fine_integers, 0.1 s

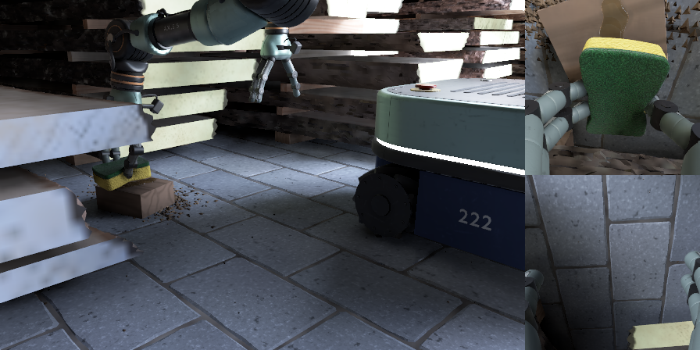R 621 7 194, 0 0 -100, 0 100 0, 126, tips 0 -75 146, 12 74 147, -12 74 147. L 580 470 100, 10 15 -98, -99 -4 -11, 44, tips 0 35 146, 12 -27 147, -12 -27 147. Camera -249 843 339, 71 -64 -29, -67 -74 0
62112,707,19437,-8,-31391,35,12610,0,-7488,14559,1151,7362,14675,-1152,7362,14675,58030,46982,10039,-21425,20486,408,4424,0,3451,14571,1151,-2686,14710,-1151,-2679,14699

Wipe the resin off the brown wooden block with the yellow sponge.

62087,688,19434,-8,-31403,17,12610,0,-7487,14560,1151,7360,14675,-1152,7360,14675,57983,47007,10018,-21437,20466,409,2928,0,2878,14481,1151,-2243,14630,-1152,-2325,14623
